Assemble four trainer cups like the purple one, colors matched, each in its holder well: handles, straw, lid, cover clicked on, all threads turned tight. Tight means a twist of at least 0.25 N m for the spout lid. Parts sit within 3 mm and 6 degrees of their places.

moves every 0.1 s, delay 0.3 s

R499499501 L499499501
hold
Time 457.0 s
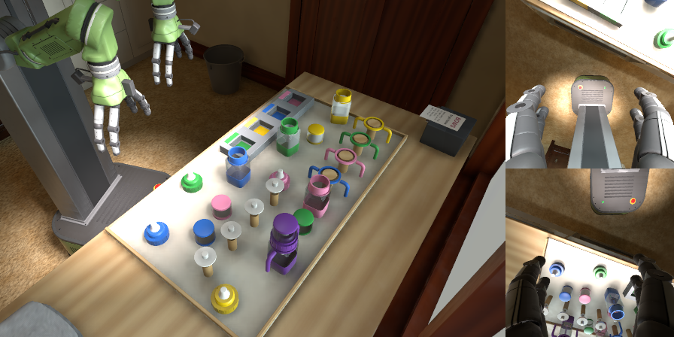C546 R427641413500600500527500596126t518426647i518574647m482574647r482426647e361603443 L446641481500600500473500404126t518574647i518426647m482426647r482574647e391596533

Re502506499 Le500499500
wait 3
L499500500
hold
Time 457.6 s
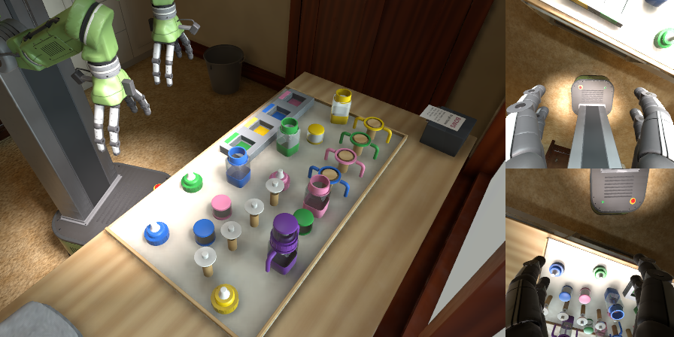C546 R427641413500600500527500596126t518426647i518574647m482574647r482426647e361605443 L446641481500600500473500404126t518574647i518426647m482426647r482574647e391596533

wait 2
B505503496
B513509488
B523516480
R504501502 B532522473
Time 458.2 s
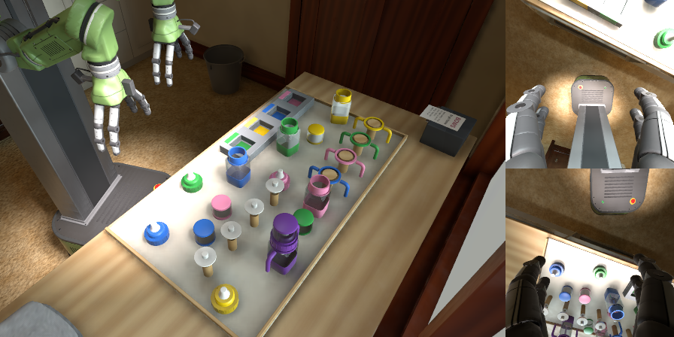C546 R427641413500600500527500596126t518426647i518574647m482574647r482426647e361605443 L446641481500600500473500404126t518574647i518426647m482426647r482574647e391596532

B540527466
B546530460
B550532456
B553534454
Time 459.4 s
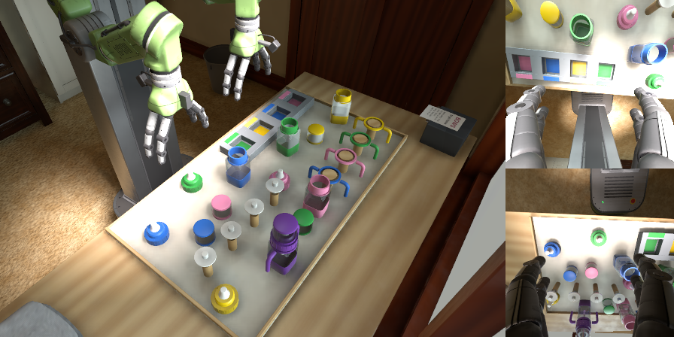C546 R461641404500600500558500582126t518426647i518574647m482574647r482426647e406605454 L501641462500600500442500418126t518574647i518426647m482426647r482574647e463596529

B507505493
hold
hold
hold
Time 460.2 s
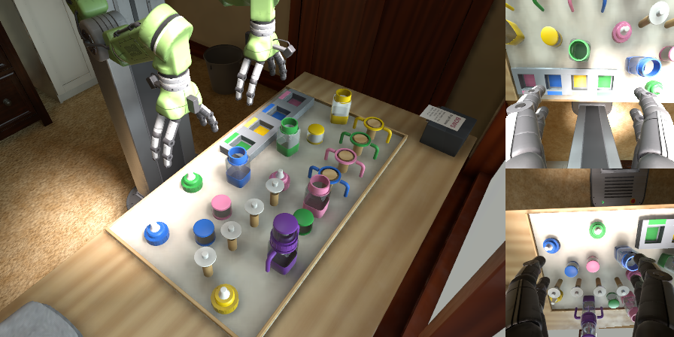C546 R464641401500600500563500578126t518426647i518574647m482574647r482426647e416605454 L508641456500600500437500422126t518574647i518426647m482426647r482574647e479596525

hold
hold
R508499507500499500500t500502500i500499500m500499500r500501500 L509499506500498500500t500498500i500502500m500502500r500498500
R519500514t500507500i500493500m500493500r500507500e504498499 L522500511500495500500t500493500i500507500m500507500r500493500
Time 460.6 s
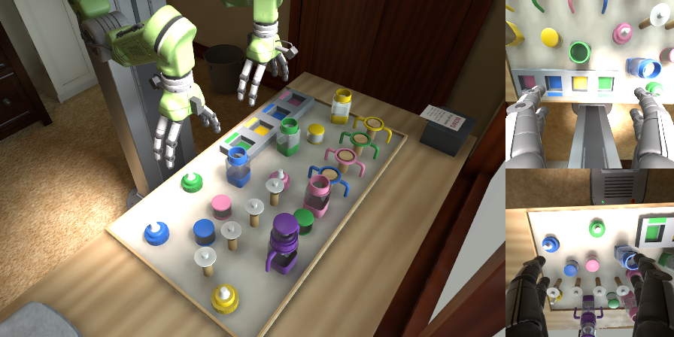C546 R465641401500600500563500578126t518426647i518574647m482574647r482426647e416605454 L509641456500600500437500422126t518574647i518426647m482426647r482574647e479596525

R529504520500498500500t500512500i500488500m500488500r500512500e505497499 L533500516500492500500t500488500i500512500m500512500r500488500
R534509524500497500500t500511500i500489500m500489500r500511500e507498499 L539500519500490500500t500489500i500511500m500511500r500489500e503499501
R534519526t500508499i500490499m500490499r500510499e509507498 L544501522500489500500t500492500i500511500m500511500r500489500e510500498
R532528524500498499500t500505500i500489500m500489500r500511500 L546501523500489499500t500494500i500511500m500511500r500489500
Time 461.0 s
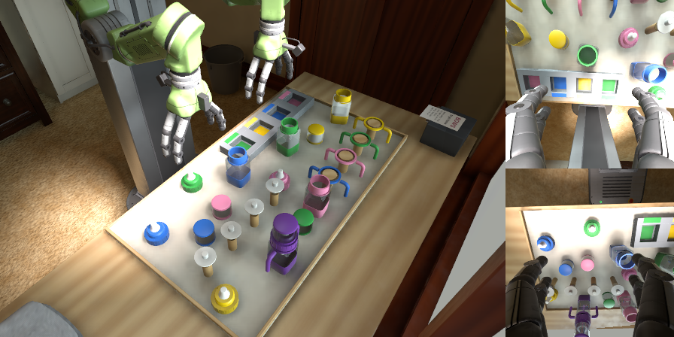C546 R473642406500600500561500579116t518434647i518566647m482566647r482434647e418604454 L518641460500600500443500418116t518566647i518434647m482434647r482566647e480595525

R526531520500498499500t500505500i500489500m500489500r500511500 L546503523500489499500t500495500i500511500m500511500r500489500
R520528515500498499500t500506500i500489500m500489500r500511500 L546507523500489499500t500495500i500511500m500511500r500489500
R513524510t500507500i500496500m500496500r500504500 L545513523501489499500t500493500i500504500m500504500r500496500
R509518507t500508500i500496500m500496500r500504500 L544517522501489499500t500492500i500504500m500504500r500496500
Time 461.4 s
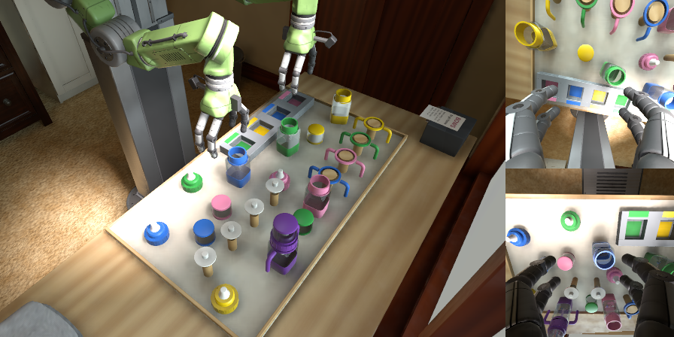C546 R487653416499600500559501581093t518443647i518552647m482552647r482448647e422609453 L538642469499600500458499409092t518556647i518448647m482448647r482552647e486596524

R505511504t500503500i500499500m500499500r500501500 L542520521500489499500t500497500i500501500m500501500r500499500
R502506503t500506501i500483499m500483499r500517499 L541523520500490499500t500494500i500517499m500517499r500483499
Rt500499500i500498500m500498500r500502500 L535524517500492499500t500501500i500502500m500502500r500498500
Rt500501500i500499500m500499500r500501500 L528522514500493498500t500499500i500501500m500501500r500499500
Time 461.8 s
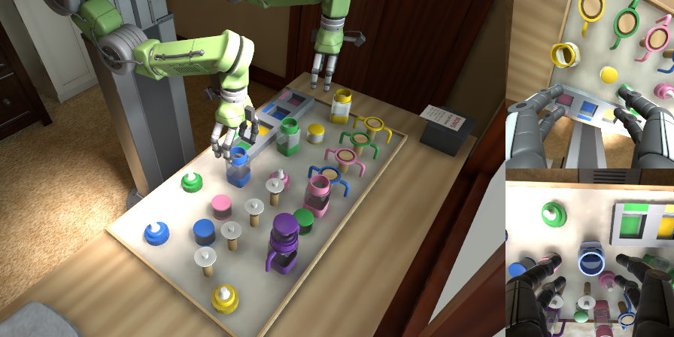C546 R492661419499600500558500582079t518452647i518546647m482546647r482454647e424613453 L558650479499600500474500404079t518548647i518454647m482454647r482546647e495598521

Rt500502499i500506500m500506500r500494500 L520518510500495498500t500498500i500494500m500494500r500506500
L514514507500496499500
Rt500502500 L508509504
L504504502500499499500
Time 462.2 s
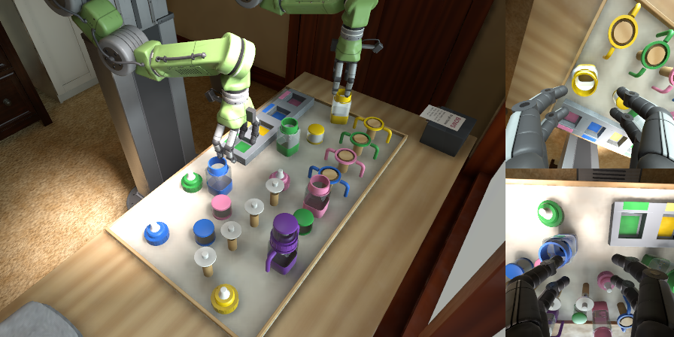C546 R492662419500600500558500582072t518453647i518541647m482541647r482459647e424613453 L570659485499600500484500401072t518547647i518459647m482459647r482541647e502600521

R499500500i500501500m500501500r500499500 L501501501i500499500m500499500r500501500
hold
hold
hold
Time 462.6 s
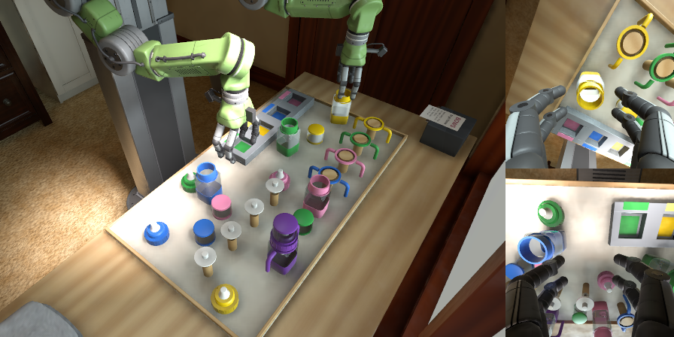C546 R492662419500600500558500582072t518455647i518544647m482544647r482456647e424613453 L574662486500600500486500401072t518545647i518456647m482456647r482544647e505601520

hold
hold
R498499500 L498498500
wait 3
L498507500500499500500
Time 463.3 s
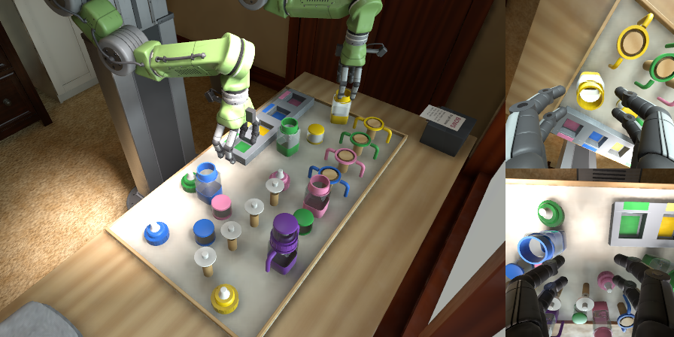C546 R492662419500600500558500582073t518456647i518544647m482544647r482456647e424613453 L574662486500600500486500401073t518545647i518456647m482456647r482544647e504601520

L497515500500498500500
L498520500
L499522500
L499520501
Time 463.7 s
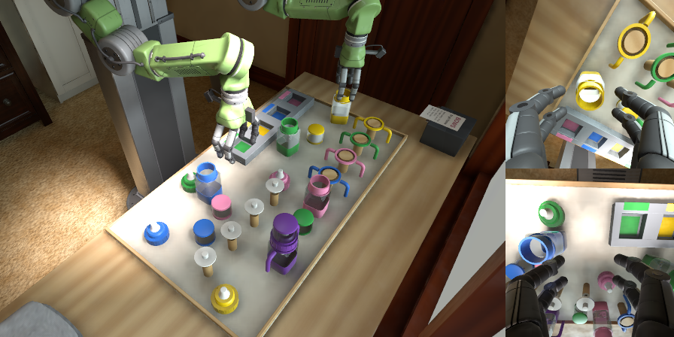C546 R492662419500600500558500582073t518456647i518544647m482544647r482456647e424613453 L573665486500600500488500401073t518545647i518456647m482456647r482544647e504603520

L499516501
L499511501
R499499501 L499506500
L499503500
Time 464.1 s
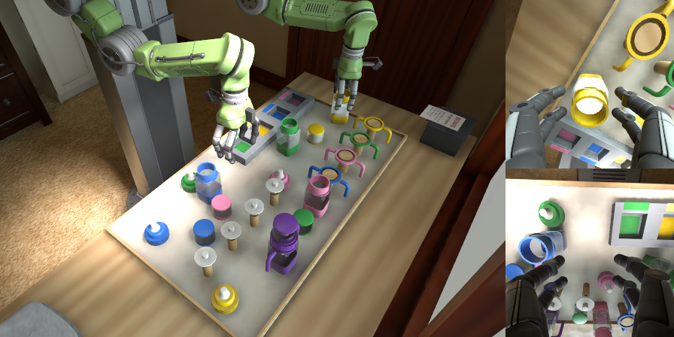C546 R492662419500600500558500582073t518456647i518544647m482544647r482456647e424613453 L573673486500600500488500401073t518545647i518456647m482456647r482544647e504605520

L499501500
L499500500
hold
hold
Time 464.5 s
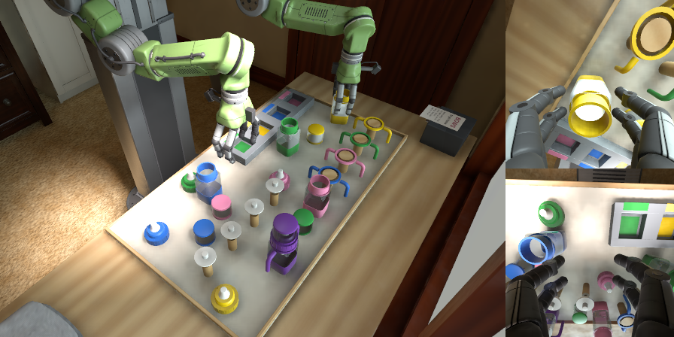C546 R492662419500600500558500582073t518456647i518544647m482544647r482456647e424613453 L573676486500600500488500401073t518545647i518456647m482456647r482544647e504606520

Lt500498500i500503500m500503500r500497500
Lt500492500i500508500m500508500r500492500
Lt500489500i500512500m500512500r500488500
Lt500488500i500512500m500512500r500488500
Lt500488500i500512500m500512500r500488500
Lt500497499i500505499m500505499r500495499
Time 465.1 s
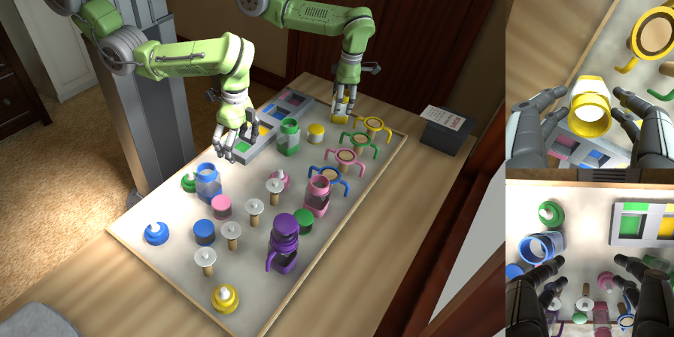C546 R492662419500600500558500582073t518456647i518544647m482544647r482456647e424613453 L573677486500600500488500401059t518537647i518463647m482463647r482537647e504606520

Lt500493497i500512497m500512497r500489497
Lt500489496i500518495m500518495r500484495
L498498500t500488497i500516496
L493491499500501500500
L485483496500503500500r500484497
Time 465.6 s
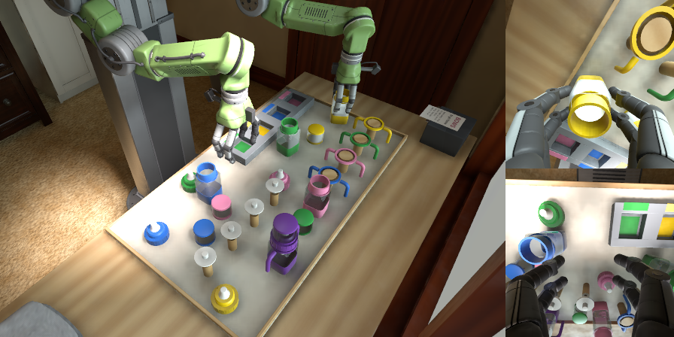C546 R492662419500600500558500582073t518456647i518544647m482544647r482456647e424613453 L573677486500600500488500401051t518534647i518467647m482466647r482534647e504606520

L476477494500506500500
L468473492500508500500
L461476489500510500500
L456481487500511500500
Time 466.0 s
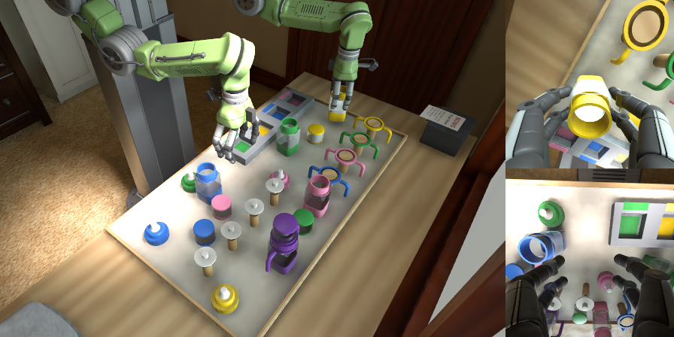C546 R492662419500600500558500582073t518456647i518544647m482544647r482456647e424613453 L569672485500600500485500401051t518534646i518467646m482467646r482533646e502606521

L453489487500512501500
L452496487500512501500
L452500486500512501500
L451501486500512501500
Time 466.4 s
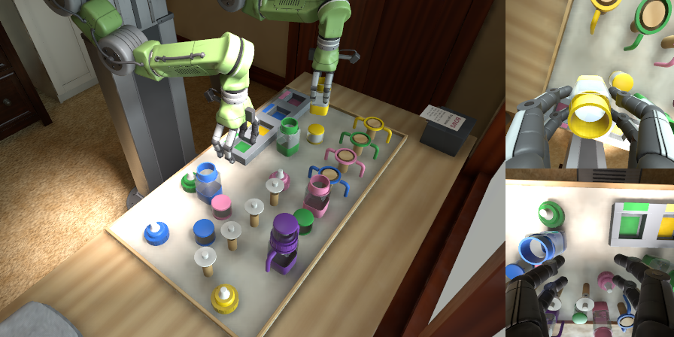C546 R492662419500600500558500582073t518456647i518544647m482544647r482456647e424613453 L549662479501600500468500405051t518534646i518467646m482467646r482533646e487605526

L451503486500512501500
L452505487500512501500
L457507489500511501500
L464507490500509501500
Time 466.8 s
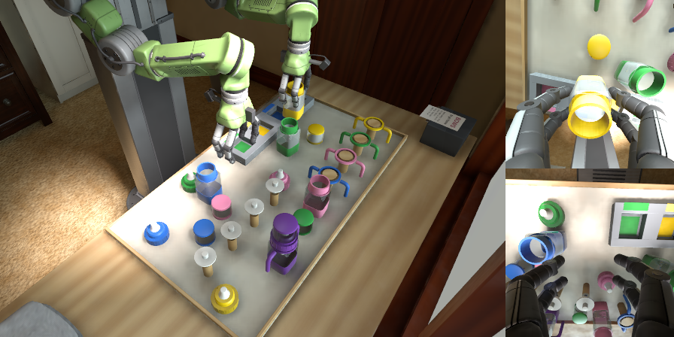C546 R492662419500600500558500582073t518456647i518544647m482544647r482456647e424613453 L531662474501600500453500412051t518534646i518467646m482467646r482533646e479605530

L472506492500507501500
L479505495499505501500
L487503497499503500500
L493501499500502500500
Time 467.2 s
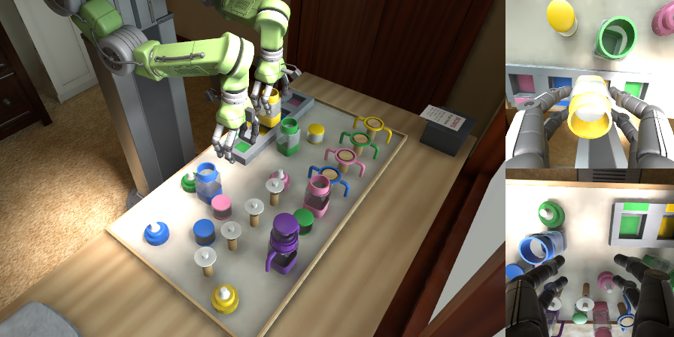C546 R492662419500600500558500582073t518456647i518544647m482544647r482456647e424613453 L513665469500600501440501420051t518534646i518467646m482467646r482533646e475606535

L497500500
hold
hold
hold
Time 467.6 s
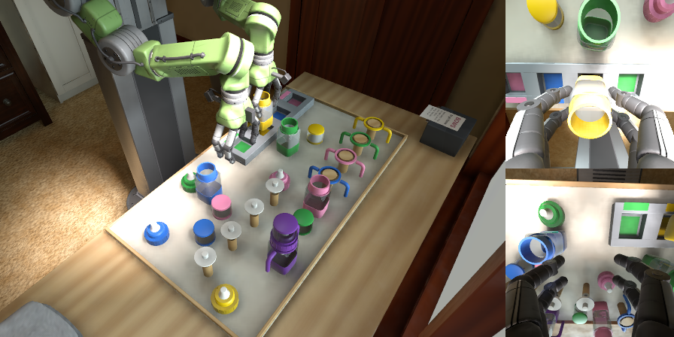C546 R492662419500600500558500582073t518456647i518544647m482544647r482456647e424613453 L508666468500600500437500423051t518534646i518467646m482467646r482533646e474607537

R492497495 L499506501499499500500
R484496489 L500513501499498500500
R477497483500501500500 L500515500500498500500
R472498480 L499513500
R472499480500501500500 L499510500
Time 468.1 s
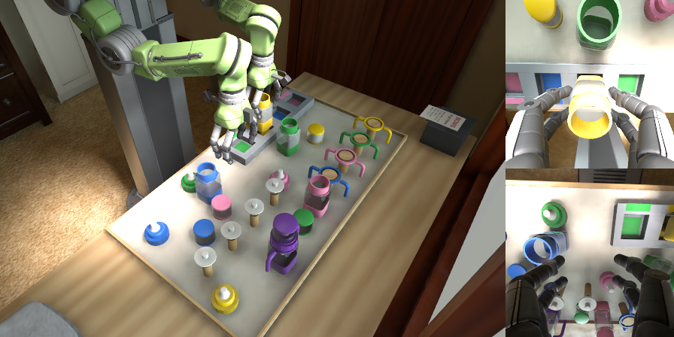C546 R490661417500600500558500582073t518456647i518544647m482544647r482456647e423613453 L508669468500600500438500422051t518534646i518467646m482467646r482533646e474607537

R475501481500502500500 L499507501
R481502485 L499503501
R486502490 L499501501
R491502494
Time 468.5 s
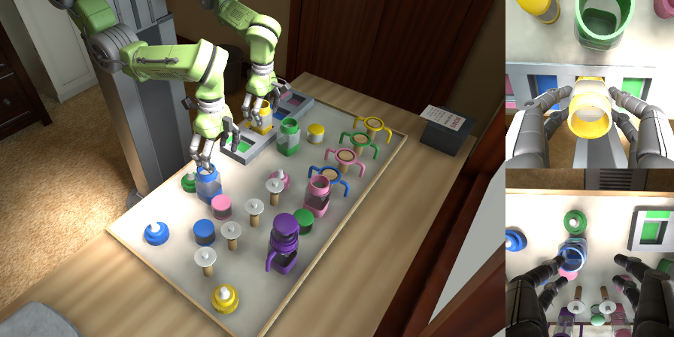C546 R478661409500600501559499581073t518456647i518544647m482544647r482456647e418613454 L509674468500600500439500421051t518534646i518467646m482467646r482533646e474609536

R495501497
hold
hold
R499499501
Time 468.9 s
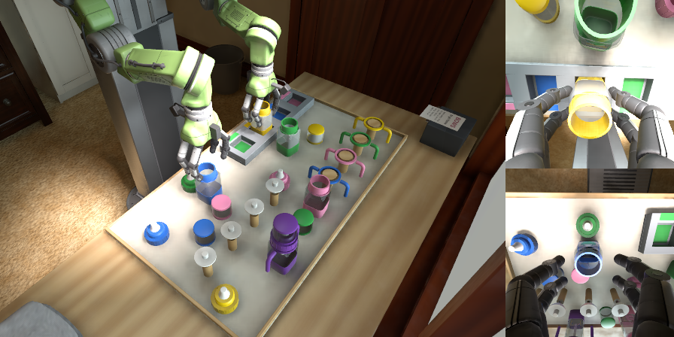C546 R473662405500600501560499580073t518456647i518544647m482544647r482456647e416613455 L509675468500600500439500421051t518534646i518467646m482467646r482533646e474610537

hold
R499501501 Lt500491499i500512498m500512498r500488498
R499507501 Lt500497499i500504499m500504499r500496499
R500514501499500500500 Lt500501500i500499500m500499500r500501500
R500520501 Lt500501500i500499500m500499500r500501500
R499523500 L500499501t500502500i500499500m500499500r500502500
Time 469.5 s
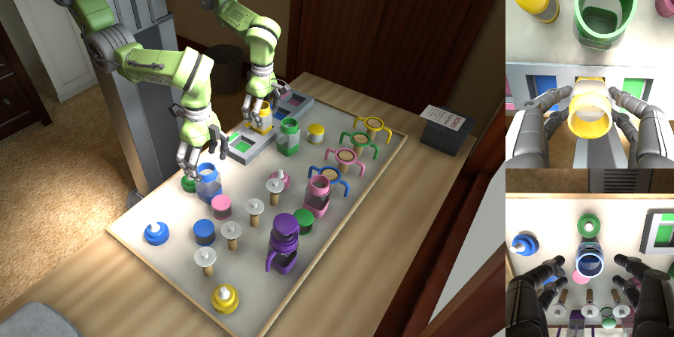C546 R472662405500600501560500580073t518456647i518544647m482544647r482456647e416613455 L509675468500600500439500421051t518534646i518467646m482467646r482534646e474610537

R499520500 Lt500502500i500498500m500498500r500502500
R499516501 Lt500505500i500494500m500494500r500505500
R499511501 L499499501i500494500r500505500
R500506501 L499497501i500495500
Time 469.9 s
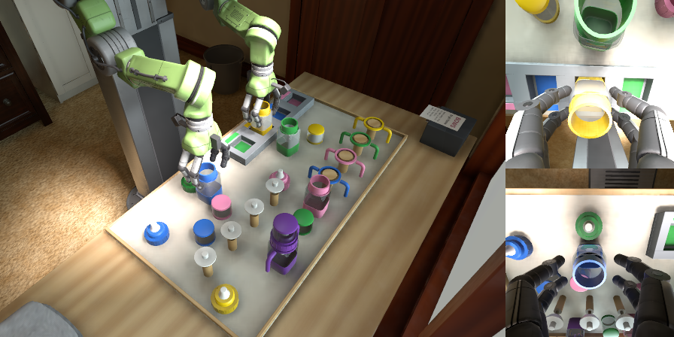C546 R472672404500600500560500580073t518456647i518544647m482544647r482456647e415616456 L509675468500600500438500421056t518537646i518465646m482465646r482536646e474609537

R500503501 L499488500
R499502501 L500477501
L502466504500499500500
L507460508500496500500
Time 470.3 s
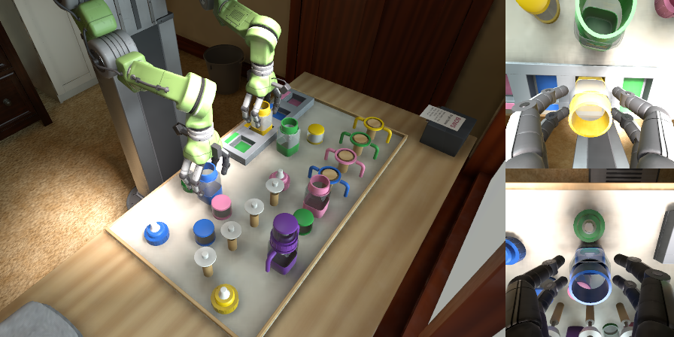C546 R473676404500600500560500580073t518456647i518544647m482544647r482456647e415617456 L509674468500600500439500421065t518541646i518460646m482459646r482540646e474609537

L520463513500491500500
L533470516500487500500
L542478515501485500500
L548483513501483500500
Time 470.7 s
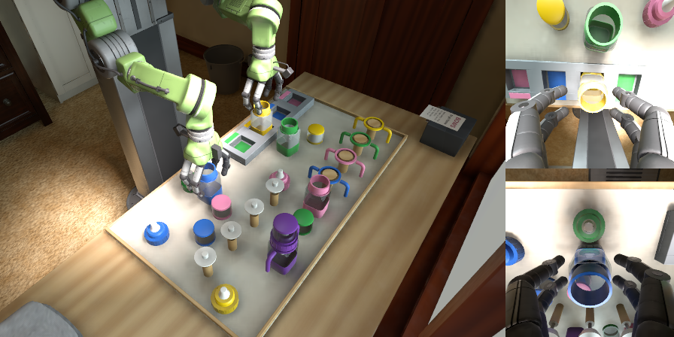C546 R472677404500600500560500580073t518456647i518544647m482544647r482456647e415617456 L510661469500600499441500420066t518541646i518459646m482459646r482541646e473605537

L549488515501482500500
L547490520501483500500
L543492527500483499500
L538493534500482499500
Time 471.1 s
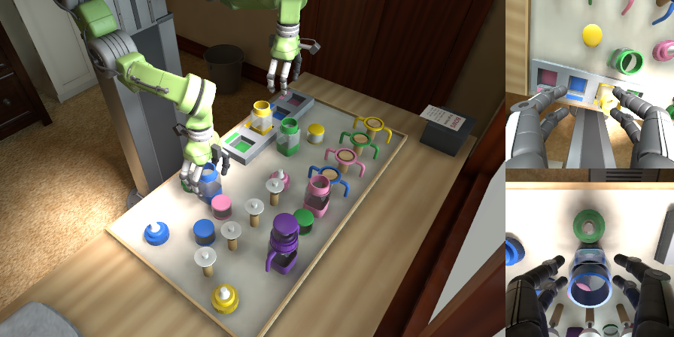C546 R472677405500600500560500580073t518456647i518544647m482544647r482456647e415617456 L528650475499600499460499408066t518541646i518459646m482459646r482541646e477601532

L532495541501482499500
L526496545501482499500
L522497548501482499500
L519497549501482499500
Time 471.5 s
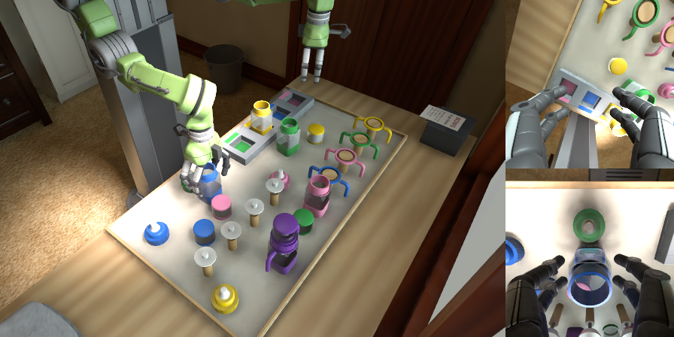C546 R473677404500600500560500580073t518456647i518544647m482544647r482456647e415617456 L547647486499600499486499401066t518541646i518459646m482459646r482541646e484599529

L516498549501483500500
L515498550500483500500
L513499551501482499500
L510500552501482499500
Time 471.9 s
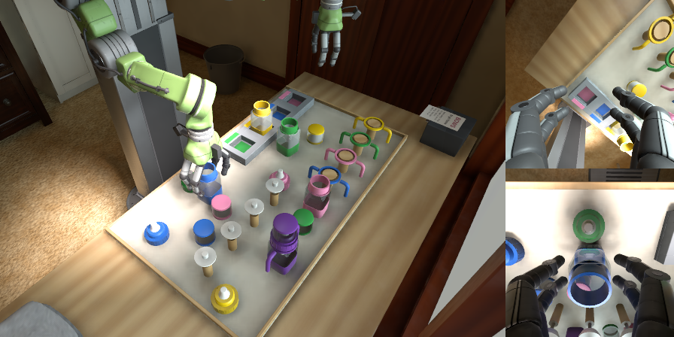C546 R472677405500600500560500580073t518456647i518544647m482544647r482456647e415617456 L559645510500600499517500401066t518541646i518459646m482459646r482541646e487599532

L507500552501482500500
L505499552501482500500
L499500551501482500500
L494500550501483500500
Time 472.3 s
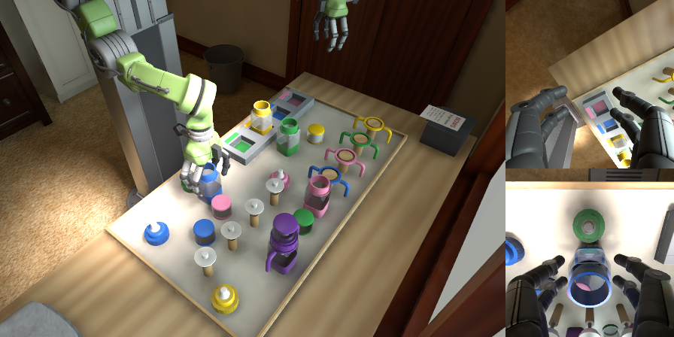C546 R473677405500600500560500580073t518456647i518544647m482544647r482456647e415617456 L565645532500600499543499410066t518541646i518459646m482459646r482541646e490598535

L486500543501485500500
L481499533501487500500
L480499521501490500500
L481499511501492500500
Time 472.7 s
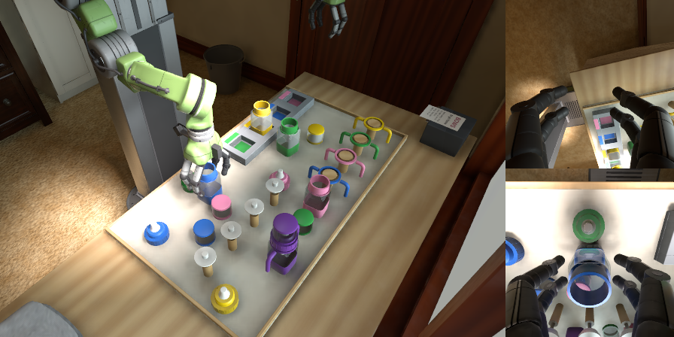C546 R473677405500600500560500580073t518456647i518544647m482544647r482456647e415617456 L565645552500600499563499422066t518541646i518459646m482459646r482541646e491598538

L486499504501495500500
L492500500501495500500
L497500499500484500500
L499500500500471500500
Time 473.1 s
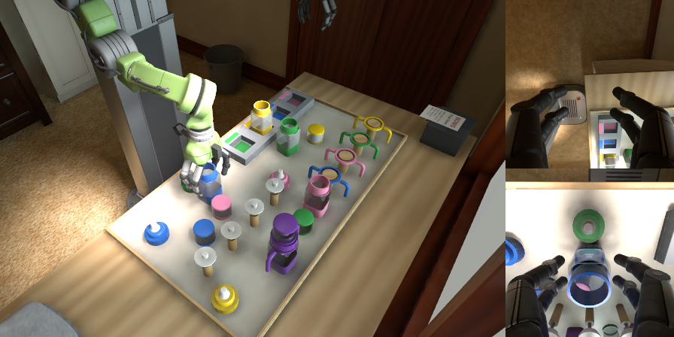C546 R472677405500600500560500580073t518456647i518544647m482544647r482456647e415617456 L557645562500600499575500434066t518541646i518459646m482459646r482541646e486599539

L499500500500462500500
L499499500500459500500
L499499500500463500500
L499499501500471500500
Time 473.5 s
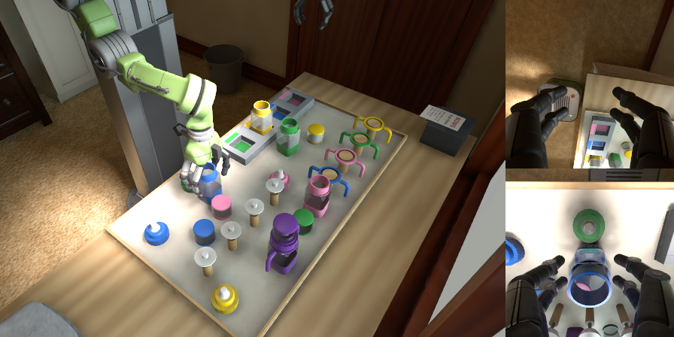C546 R473677405500600500560500580073t518456647i518544647m482544647r482456647e415617456 L555645562500600500592500461066t518541646i518459646m482459646r482541646e484601539

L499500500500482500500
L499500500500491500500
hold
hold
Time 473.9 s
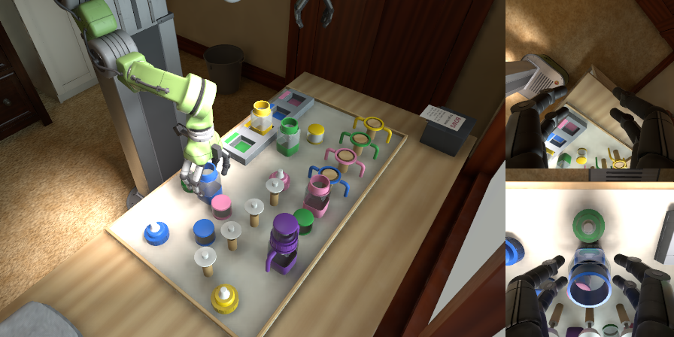C546 R473677405500600500560500580073t518456647i518544647m482544647r482456647e415617456 L555645562500600500600500507066t518541646i518459646m482459646r482541646e485604539

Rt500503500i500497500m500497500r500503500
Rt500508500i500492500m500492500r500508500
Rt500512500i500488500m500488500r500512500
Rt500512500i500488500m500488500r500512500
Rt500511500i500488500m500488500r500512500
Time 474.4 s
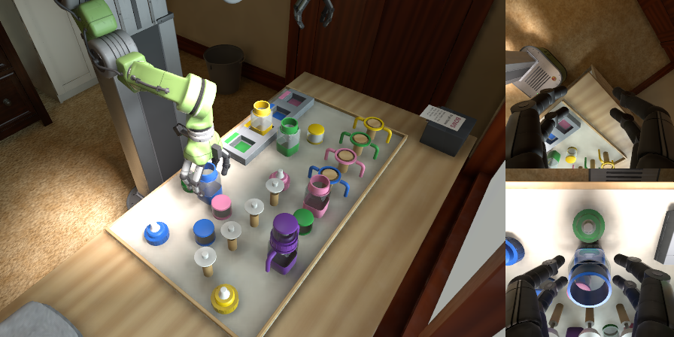C546 R473677405500600500560500580072t518456647i518544647m482544647r482456647e415617456 L555645562500600500599500515066t518541646i518459646m482459646r482541646e485604539

Rt500503499i500495499m500495499r500505499
Rt500507497i500488497m500489497r500511497
Rt500511496i500482495m500483495r500517495
R500498501i500483496r500517496
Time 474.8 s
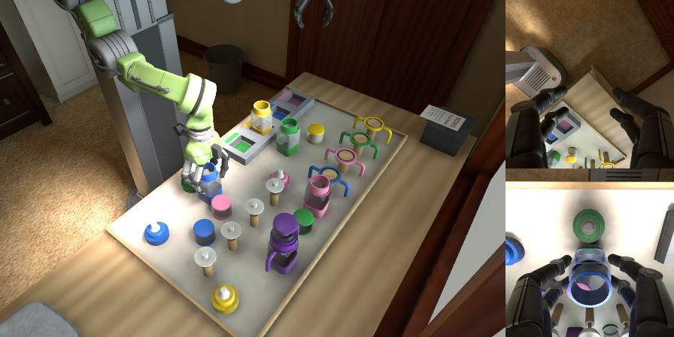C546 R472677405500600500560500580052t518466647i518534647m482534647r482466647e415617456 L555645562500600500599500515066t518541646i518459646m482459646r482541646e485604539

R501489503t500511498m500484497
R502479506
R506470512
R511465519e502487500 Le500501500
R515462525
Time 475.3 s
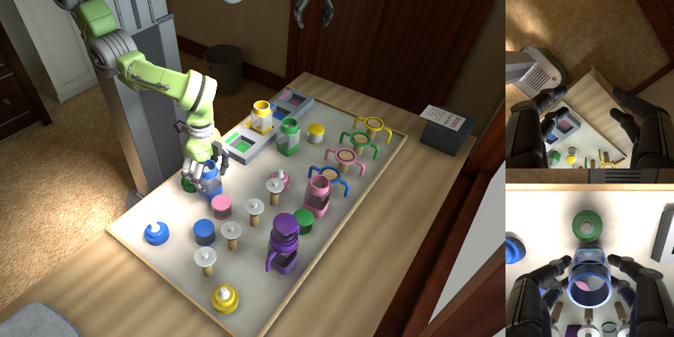C546 R473674405500600500560500580051t518467646i518534646m482533646r482466646e415617456 L555645562500600500599500515066t518541646i518459646m482459646r482541646e485604539

R516462529501501500500
R518464531
R519466532
R521470535 L499499500
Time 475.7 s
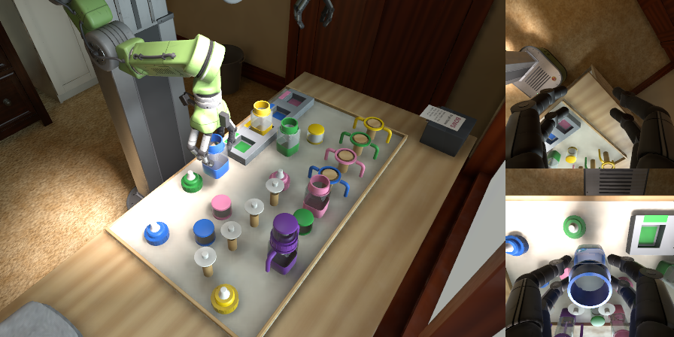C546 R479658414500600499560501580051t518467646i518534646m482533646r482466646e415612456 L555645562500600500599500515066t518541646i518459646m482459646r482541646e485604539

R522475538
R523480540
R524485541
R525491542
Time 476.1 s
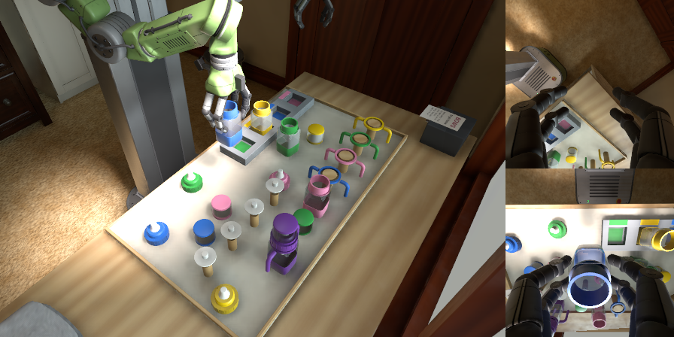C546 R489643431500600499560501580051t518467646i518534646m482533646r482466646e420605456 L555645562500600500599500515066t518541646i518459646m482459646r482541646e485604539

R525496543500501500500
R525499543
R525500543
R525501543501500499500 Le500495500
